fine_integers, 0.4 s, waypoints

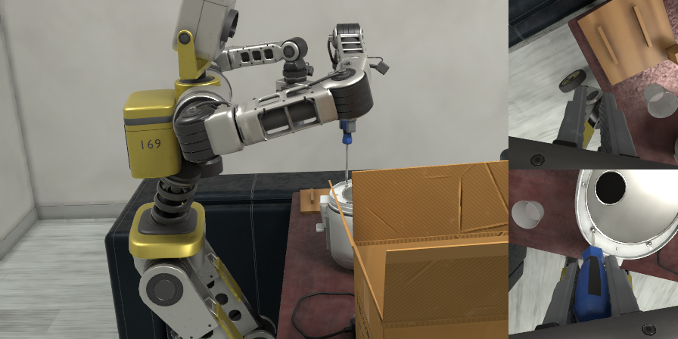R 380 40 326, -3 2 -100, 34 -94 -3, 24. L 291 391 243, -1 0 -100, 69 -73 0, 15. Base. Camera 128 -1618 817, 1 94 -33, 100 -4 -7
38028,3985,32613,-30691,-5368,344,2393,29054,39065,24292,-29169,-11629,113,1451,0,0,0

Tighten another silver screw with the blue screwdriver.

37966,4154,32424,-27787,-14041,204,0,29031,39051,24291,-29170,-11627,111,1451,-1,0,-1
